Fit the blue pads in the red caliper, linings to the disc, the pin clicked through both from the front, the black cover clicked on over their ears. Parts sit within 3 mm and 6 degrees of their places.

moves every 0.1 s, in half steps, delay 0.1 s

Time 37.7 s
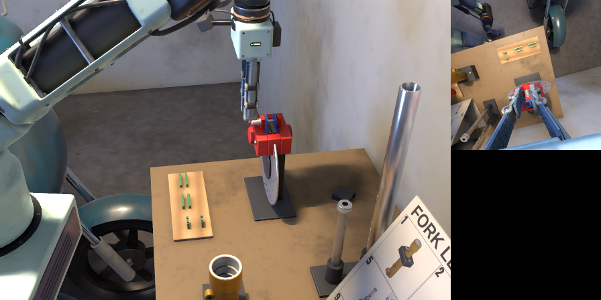C537 R510642479501600500490500599020e488549397

R570484502499536497536
R598494504500548496500
R614504504499556493500
R620518502498558492500
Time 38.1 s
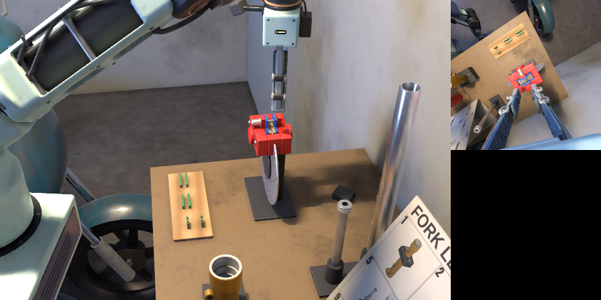C537 R530640479503600499523500597042e490552402

R610538504498552492500
R597558503497544494500
R577574501498532495500
R558588502498520495500
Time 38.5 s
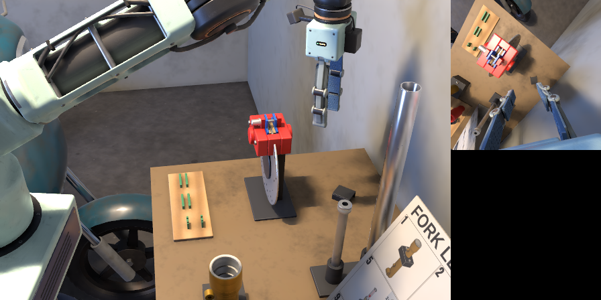C537 R551651480505600495553501585056e495566413

R542596503500510496500
R530602503
R524600502
R520596502
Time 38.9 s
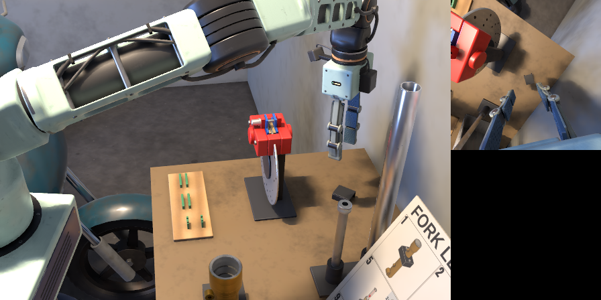C537 R558672480506600495557501582056e499581418

R516586500
R513572501501500498500
R511550501
R507530499
